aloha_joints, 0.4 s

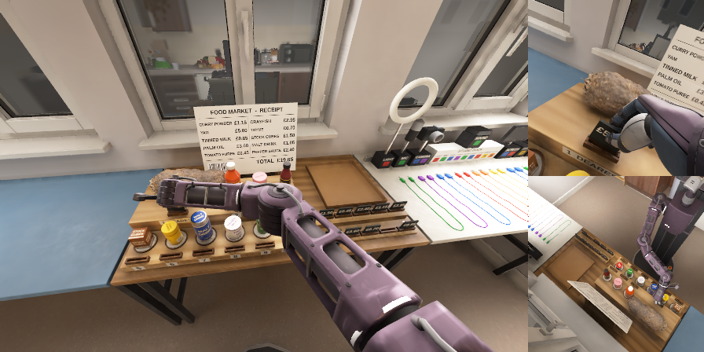R joints 77 -11 -90 63 37 -61 95, 571 239 150, 9 36 -93, 100 -4 8, 0, tips 12 32 104, 20 45 106, 4 45 105, -8 36 47, -18 35 43. Torso joints 681. Base. Head -8 40. Camera 135 -11 611, 75 -10 -65, -13 -99 0
[1.352, -0.193, -1.575, 1.097, 0.650, -1.073, 1.662, 0.00, 0.012, 0.032, 0.104, 0.020, 0.045, 0.106, 0.004, 0.045, 0.105, -0.008, 0.036, 0.047, -0.018, 0.035, 0.043, 0.681, 0.000, 0.000, 0.000, -0.131, 0.706]

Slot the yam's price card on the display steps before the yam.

[1.336, -0.199, -1.589, 1.081, 0.638, -1.071, 1.655, 0.00, 0.015, 0.047, 0.098, 0.018, 0.036, 0.102, 0.005, 0.039, 0.102, -0.008, 0.036, 0.048, -0.018, 0.035, 0.043, 0.681, 0.000, 0.000, 0.000, -0.132, 0.706]
